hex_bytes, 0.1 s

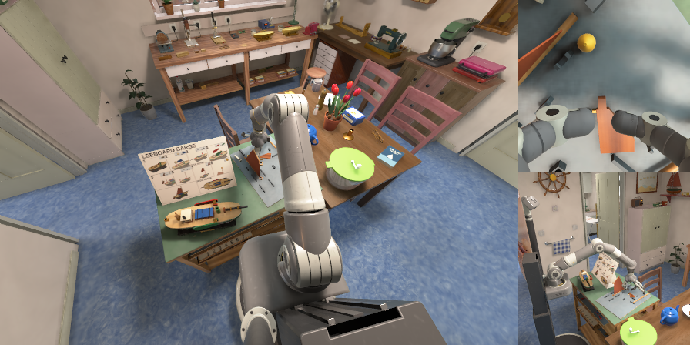R 1 824 732, 0 100 0, 25 0 97, 14, tips 0 -20 158, 30 125 157, 0 17 160, -30 124 158. Camera 869, 0 82 58, 100 0 0

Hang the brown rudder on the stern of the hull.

7F580486F800800800E8C800800800800800800800800800800800800
